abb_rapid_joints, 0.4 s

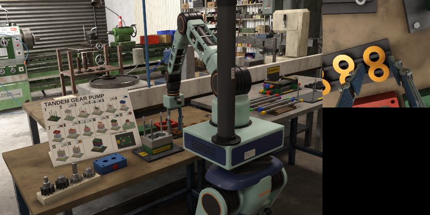R joints 13 51 -2 91 2 37 -14, 553 -137 39, 0 0 -100, 4 100 0, 56. Torso joints 425. Base. Camera -723 800 608, 80 -54 -27, -57 -82 -5
MoveAbsJ [13.4,51.5,-1.8,91.3,2.4,37.4,-14.4], vmax, fine, tool0;
g_MoveTo 56.0;
Set_torso [424.7];
Set_base [0.0,0.0,0.0];

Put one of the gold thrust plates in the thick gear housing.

MoveAbsJ [13.4,51.5,-1.8,91.4,2.4,37.3,-14.4], vmax, fine, tool0;
g_MoveTo 41.0;
Set_base [0.1,0.1,0.0];
